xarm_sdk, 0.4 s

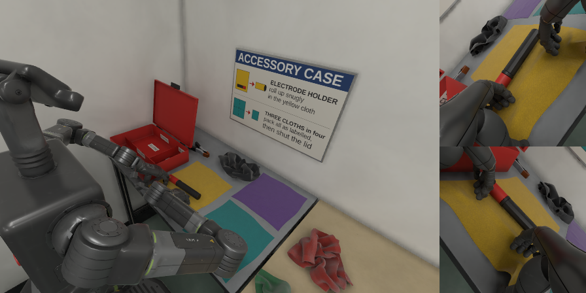R 355 -5 814, 1 0 -100, 96 28 1, 64, tips 15 7 124, 21 86 125, 4 87 125, -13 86 122, -28 90 109. L 377 165 814, 1 0 -100, -92 40 -1, 66, tips 15 -6 124, 21 -86 125, 4 -87 125, -12 -88 122, -28 -89 109. Base. Camera -5 -537 1559, 64 54 -55, 67 -74 5
right.set_servo_cartesian([354.5, -5.2, 814.3, 179.4, 0.0, 106.4])
right.set_gripper_position(570)
right.move_thumb(15.1, 7.0, 124.1)
right.move_index(21.2, 85.8, 125.2)
right.move_middle(3.7, 87.1, 125.0)
right.move_ring(-12.9, 86.4, 121.6)
right.move_little(-27.6, 89.5, 109.1)
left.set_servo_cartesian([376.7, 165.2, 814.3, -179.5, 0.2, -113.8])
left.set_gripper_position(581)
left.move_thumb(14.8, -5.8, 124.2)
left.move_index(20.7, -86.2, 125.2)
left.move_middle(4.0, -86.6, 124.9)
left.move_ring(-12.5, -87.9, 121.7)
left.move_little(-27.6, -89.2, 109.2)
base.move(0.0, 0.0, 0.0)

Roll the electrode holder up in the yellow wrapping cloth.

right.set_servo_cartesian([353.5, -6.0, 809.7, 180.1, 0.0, 106.5])
right.set_gripper_position(425)
right.move_thumb(15.5, 21.7, 123.6)
right.move_index(21.2, 78.7, 125.2)
right.move_middle(3.7, 83.2, 124.9)
right.move_ring(-12.9, 80.4, 121.6)
right.move_little(-27.6, 82.5, 109.1)
left.set_servo_cartesian([376.9, 166.1, 809.8, -180.2, 0.2, -113.6])
left.set_gripper_position(557)
left.move_thumb(14.8, -11.6, 124.2)
left.move_index(21.2, -85.9, 125.3)
left.move_middle(4.0, -86.0, 125.4)
left.move_ring(-12.5, -83.1, 121.7)
left.move_little(-27.4, -85.0, 109.1)
base.move(0.2, 0.0, 0.0)
